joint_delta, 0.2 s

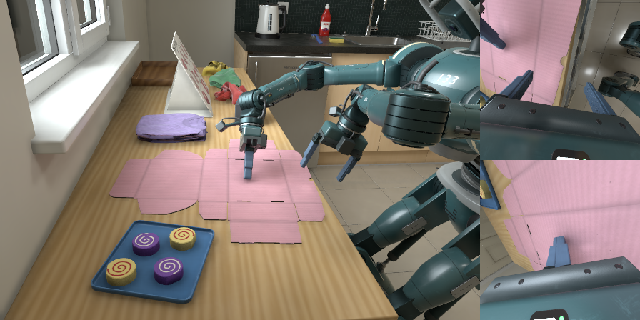R joints 81 23 -89 72 -73 56 -140, 565 4 17, 7 59 -80, 3 -80 -59, 0. L joints 100 25 -102 128 71 -80 15, 371 34 51, 37 -7 -93, -93 0 -37, 100. Torso joints 258. Base. Camera 646 887 488, -6 -90 -43, -100 5 4

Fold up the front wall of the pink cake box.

R497511492529489488519500 L501500501500501500499500 B500500500
